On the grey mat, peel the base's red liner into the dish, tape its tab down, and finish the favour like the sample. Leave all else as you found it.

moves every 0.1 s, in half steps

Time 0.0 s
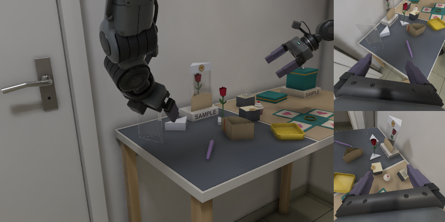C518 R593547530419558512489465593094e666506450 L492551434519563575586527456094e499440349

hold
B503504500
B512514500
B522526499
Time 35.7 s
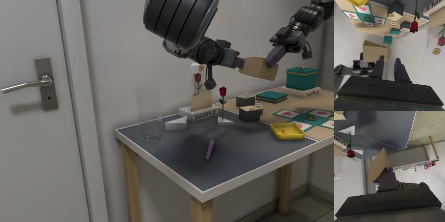C518 R575536487430557457551498414000e695486495 L554535495562533571427491567030e507492372

hold
hold
hold
L509504505500504500500
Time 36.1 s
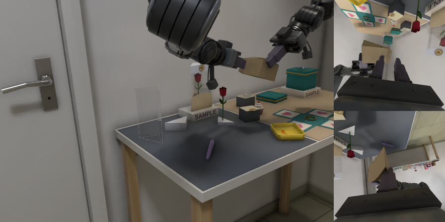C518 R575536487430557457551498414000e695486495 L555535495562533571427491567030e508493373

L517508512500506498500
L520510514498506498500
L519510510498506498500
L514506499
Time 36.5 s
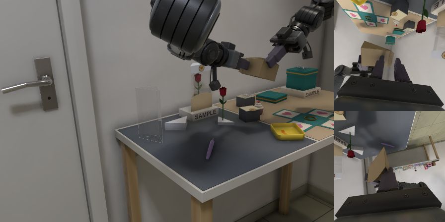C518 R576536487430557457551498414000e695486495 L559537498565533568430493571030e509494378

L511502489500502500500
L508500485500502500500
L509502487498504500500
L509502489496510498500
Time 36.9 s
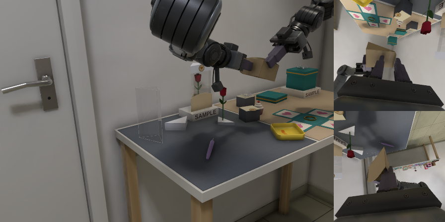C518 R576536487430557457551498414000e695486495 L561538495567533567431493572030e509494377

L509500491496514496500
L509500493495520494500
L509500493493524495500
L510500495493524495500
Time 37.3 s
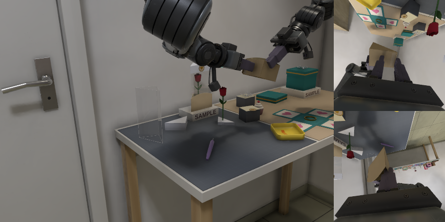C518 R576536486430558457551498414000e695486495 L562538494576534556441498581030e505493383

L510502499494520497500
L508502503494516497500
L508502503496514496500
L508504503498514498500
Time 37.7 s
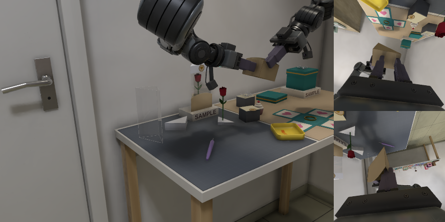C518 R576536487430558458550498414000e695486495 L564538494583534544452503588030e503492392

L509504505498512498500
R498498496500498502500 L509502505
hold
L508502499498502500500
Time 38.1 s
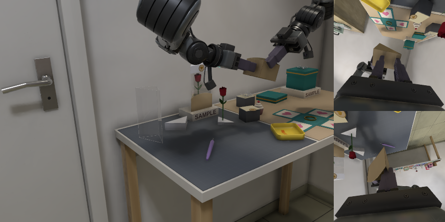C518 R576536487430558459550498413000e695486495 L565539494585533540456505590030e502491396

hold
hold
hold
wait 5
L504500502
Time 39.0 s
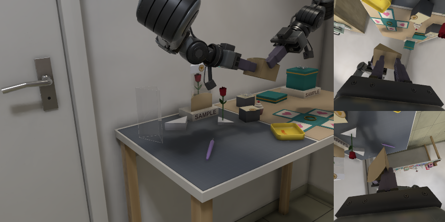C518 R576536487430558459549498413000e695486495 L565539494586534539457505590030e502491396

L498498498
L491496495
L485494492502498500500
L479490490502494502500
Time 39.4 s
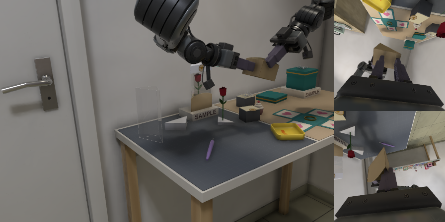C518 R575536487430558458550498414000e695486495 L563538493585533540456505590030e501491394

L473490489502490504500
L471490491504488502500
L483494494502492502500
hold
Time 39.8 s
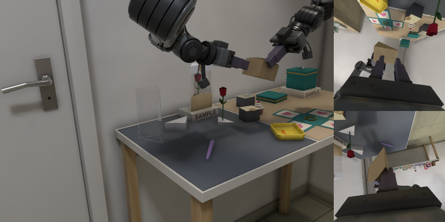C518 R575536486430557457551498414000e695486495 L558536491582534546450502587030e500490387

hold
L500500500
R498504498500502500500 L498502496502498502500
R485524493501510492500 L484510480504496516500
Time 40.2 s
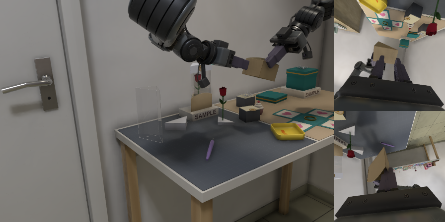C518 R575536487430557458550498414000e695486495 L558536491581535547449501586030e500490386

R472550487500522484500 L472518461503494532500
R462564484502536480500 L463522454503494544500
R464570484503546476500 L465522455503494552500
R467568487503552474500 L466520459502494554500
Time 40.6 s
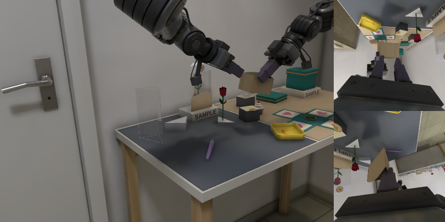C518 R568549484431568476527493404000e690493485 L551540482565556552448483584030e496485374

R467564489503554476500 L465520457500496554500
R469562489504554479500 L463520458499498552500
R471564489504554483500 L463520456497498551500
R471568489507554485500 L467518457496500541500
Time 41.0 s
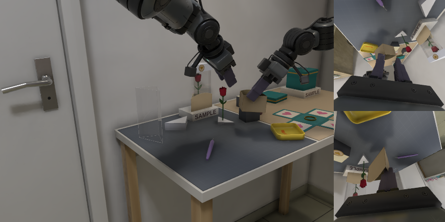C518 R561563481438579503487494401000e682501468 L543545473537577552457464583030e493479365

R471570489509552487500 L472514467497500528500
R475568489507542491500 L484508482498500516500
R483562492506528495500
R494550499504514498500
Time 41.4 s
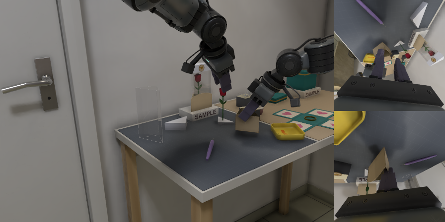C518 R555578479448582524457499410000e669505458 L539546468525582551463459584030e492477362

R498534502502504500516
R500516502 L500500500
R500504502
R500500500
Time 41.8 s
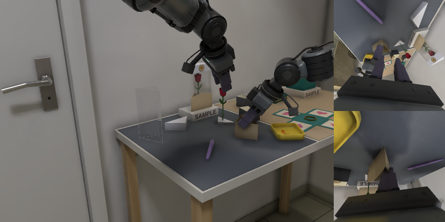C518 R555582479449582525456500410010e667505457 L539546468526582551463459584030e492477362

hold
hold
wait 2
R504472500 L497504528497498492507
R508446499502498498500e523496512 L494506557496496482500
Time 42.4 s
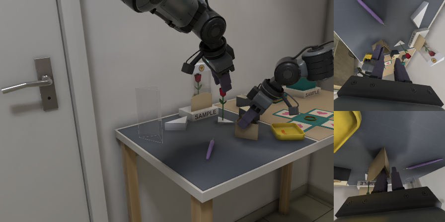C518 R555580478448582525456500410016e668505457 L539547470527582550461461584030e493478364

R515450508510482495500 L493506583493492473500
R517468512519464492500 L490510594488490465500
R520482514523454490500 L490510600484490459500
R517490512523450488500 L492510599482490458500
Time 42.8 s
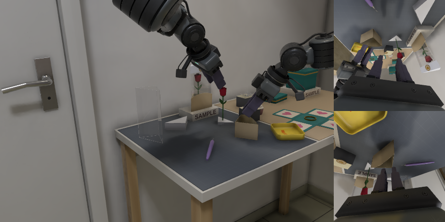C518 R559572480448582523477513403016e675503466 L537549490544577546448480583037e495486384

R515494512525450487500 L498514593482492464500
R515498510525450489500 L503520584485494473500
R515500508525450491500 L514530561492496485500
R515500508525448491500 L522536538
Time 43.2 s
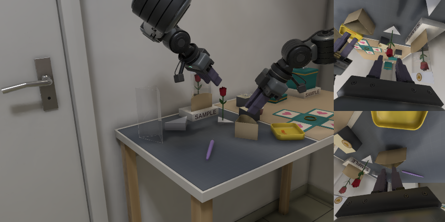C518 R562571483447582519516532407016e678500477 L538553508558570541442500582037e500488407

R513500507523450492500 L518526514
R513498509523450492500
R511498509525450493500
R511500509525450493500
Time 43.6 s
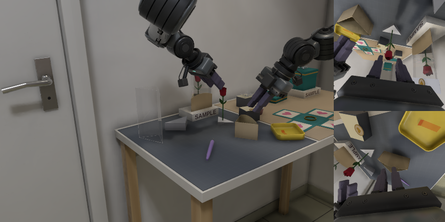C518 R565571485445583514551546428016e681496488 L540556510558570541442500581037e502489410

R513502509525450493500
R513500509525450493500
R513500509526450495500
R511500509526450497500
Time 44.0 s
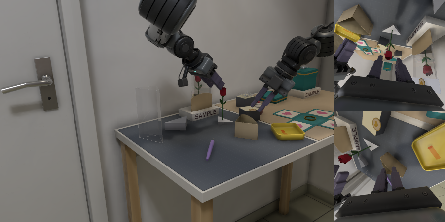C518 R568571487445583510575554463016e681492497 L540556510558571541442500581037e502489409

R511500509526450497500
R511500509526450497500
R513502511526450497500
R515502508526450497500
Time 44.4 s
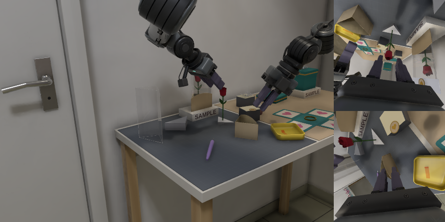C518 R571571489444583505583556505016e682487504 L540556510558570541442500581037e502489409

R515500510526450499500
R515500510526450499500
R515500512528450501500
R515500512526452501500
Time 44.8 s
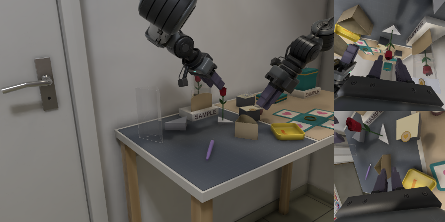C518 R574571491443582500573550547016e682482510 L540556510558570541442500581037e502489409

R520502514526452501500
R520502514524456501500
R513500509514472503500
hold
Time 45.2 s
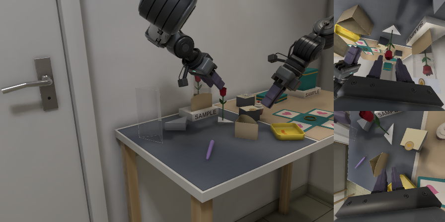C518 R578571494443582497554541574016e683478514 L540556510558570541442500581037e502489409

hold
hold
hold
L509508507
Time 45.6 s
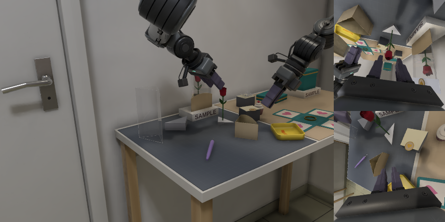C518 R578571494442582496553541574016e684478514 L540556510558571541442500581037e502489409

L516518514
L522522516
L522522514
L518524514
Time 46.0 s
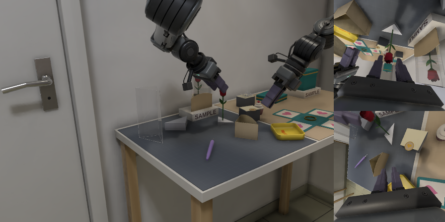C518 R578571494442582497553541574016e684478514 L544561513558570541442500581037e505490413

L518522514
L517520512
L515518508
L507510505
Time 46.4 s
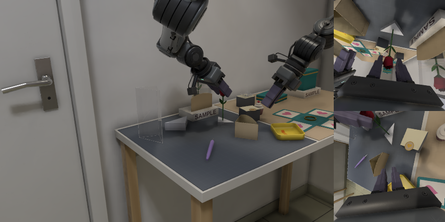C518 R578571494442582497553541574016e684478514 L548565515558570541442500581037e508491417

L502502502
hold
L500502498498502500497
L500502500498502500496
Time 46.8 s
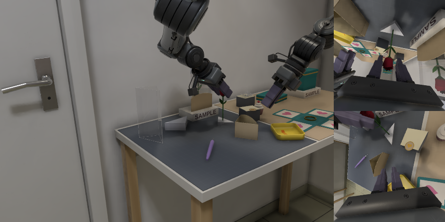C518 R578571494442582496553541574016e684478514 L548566515558571541442500582037e509491418

L500498502500500500500
hold
L500500498500500500497
hold
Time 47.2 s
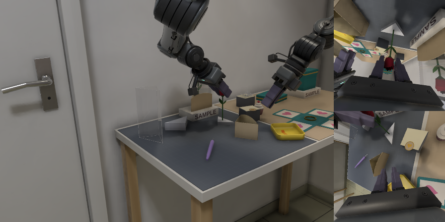C518 R578571494442582496553541574016e684478514 L548566515558571541442500582030e509491418

L500500500500500500497
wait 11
L500500500500500500497
L500500500500500500496
L500500500500500500509
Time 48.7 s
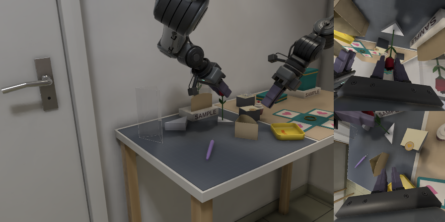C518 R578571494442582496553541574016e684478514 L548566515558571541442500582026e508491418

L500492500
L500476500500500500497
L500454500500502500500
L500430500500504500500
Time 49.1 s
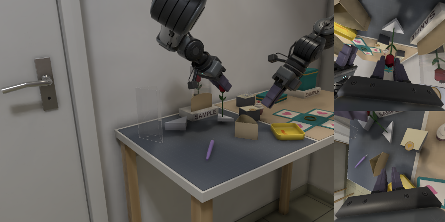C518 R578571494442582496553541574016e684478514 L548558515558571540443500582026e507490417

L502414496500510500509
L507404485500514500500
L514414464500518500497
L527440433500520500500
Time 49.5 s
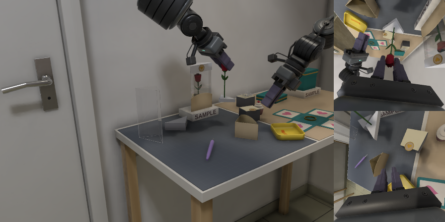C518 R578571494442582496553541574016e684478514 L550539510562571534452499588025e501487414

L537468412500520500500
L542490399498520498509
L538506406500518498497
L530522422500514498496
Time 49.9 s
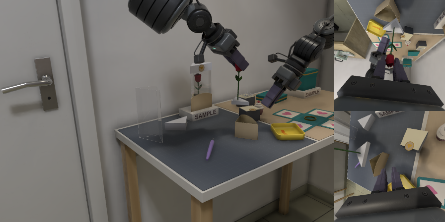C518 R578571494442582496553541574016e684478514 L559538489566571525465500594025e498488402

L522534445500510498509
L511542475500506498509
L501538494500504500509
L500520502
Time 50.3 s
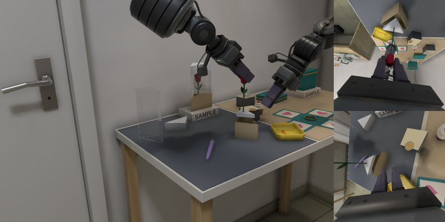C518 R578571494442582496553541574016e684478514 L561546484567571522469500595024e499489397

L500504502
hold
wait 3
L498504498500502502500
L495510494500502504500
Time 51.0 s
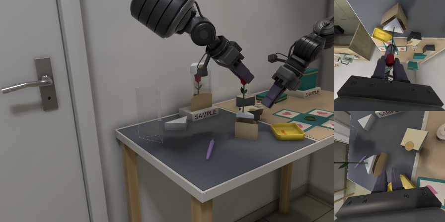C518 R578571494442582496553541574016e684478514 L560546484567571522469500595024e499489398

L498518496
L500524498
L500530500
L500534500
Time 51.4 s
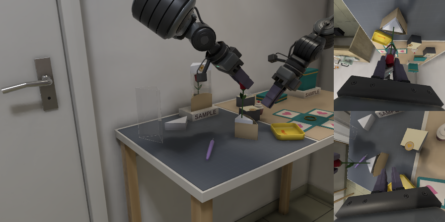C518 R578571494442582496553541574016e684478514 L560551484566572522470499595024e500490398

L500540500
L500542500
L500540500
L498540498498502502509
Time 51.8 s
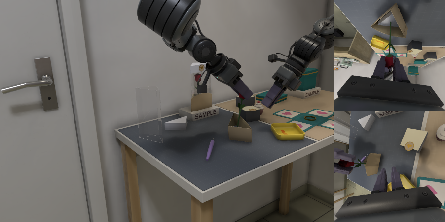C518 R578571494442582497553541574016e684478514 L560560483566572521470499595024e502491399

L500528500
L500520502
hold
L498510498500498500520
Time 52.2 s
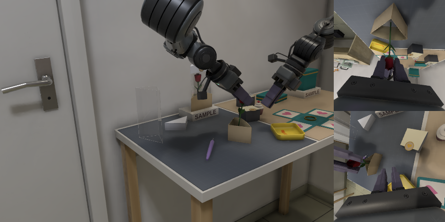C518 R578571494442582496553541574016e684478514 L560564484566572521471499596025e504492400

L498506498
hold
hold
hold
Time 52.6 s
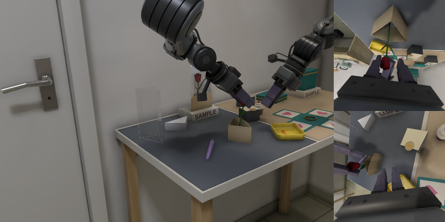C518 R578571494442582496553541574016e684478514 L560565484566572521470499595045e504492400

hold
R513482505 L481476494
R525464511 L463454490498498502521
R530458515 L445450492486484505500
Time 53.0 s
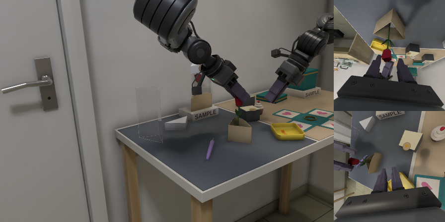C518 R582566495442582496553541574016e687475515 L555558482565573522468501595045e501490397

R528458515e530462515 L437458495475470507500
R525462511 L435468497469460507500
R519472508 L440478500467456509500
R511486505 L446484502467454511500e473476507
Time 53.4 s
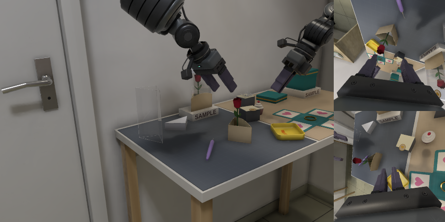C518 R587559497443582496553541574016e693468518 L541552482553582522440518578066e496486395

L448486503469454511500e469472509
L448488503471452511500e469470509
L454488501473450509500e475474509
L454490501477448510500e473472509
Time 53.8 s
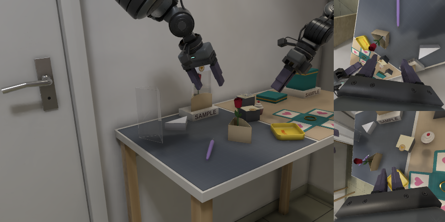C518 R587559497442582496553541574016e693467518 L530549482538590520415525546066e489480397

L454490503479448512500e471466513
L452488503481448512500e475468515
R500500500 L456486503483448510500e480472516
L456488501483446510500e480472516
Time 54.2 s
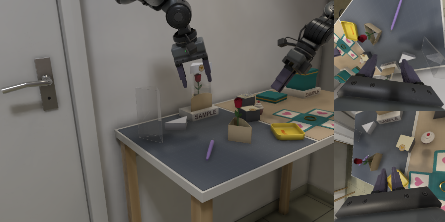C518 R587559497442582496553541574016e693467518 L520547483522596519402521505066e484474400

L454488501485446512500e478466518
L452488501489446513500e478464520
L452488501491444513500e476458523
L452486501493444513500e478460522
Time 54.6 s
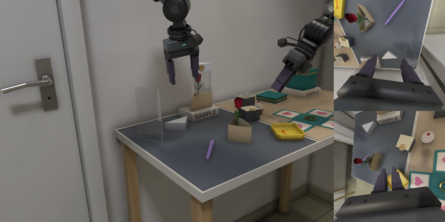C518 R587559497442582496553541574016e693467518 L509544483505598517408511463066e479466404

L448484503495444513500e482462522
L446484502497444512500e488472517
L442484502499446514500e490474517
L434490503501446514500e492476515
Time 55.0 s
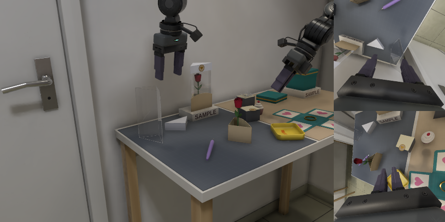C518 R587559497442582496553541574016e693468518 L497541484488598515430502429066e476459408

L430498507503450514500e495486511
L446520506503468510500e503502506
L470538505502488504500
L488530503
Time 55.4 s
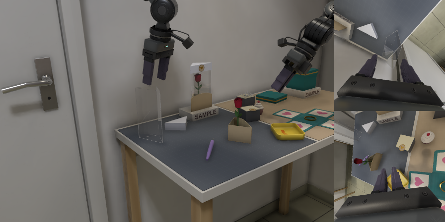C518 R587559497442582496553541574016e693467518 L487546485480597513445500416066e476458410

L496510502500500500500
L498500502
hold
L500502500
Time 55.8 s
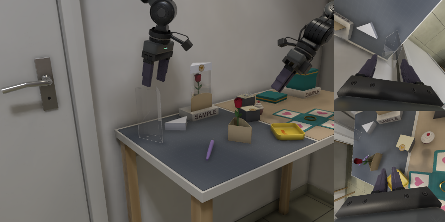C518 R587559497442582496553541574016e693467518 L487546485480597513445500416066e476459410

L498512502
L494524505
L494530503
L494530503
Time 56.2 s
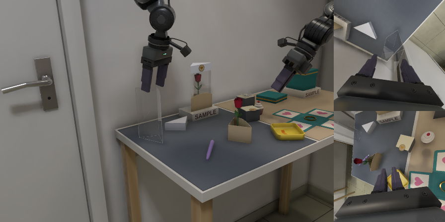C518 R587559497442582496553541574016e693467518 L486551486480597513445500416066e477460410

L494532505
L492530505
L494526503
L496522502
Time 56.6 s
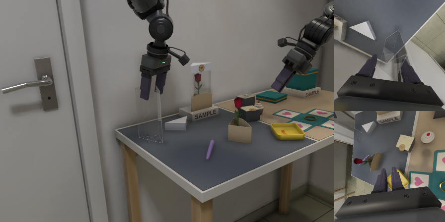C518 R587559497442582496553541574016e693467518 L484557487480597513445500416066e478463411

L498514500
hold
L498498500
L498498500500500500497
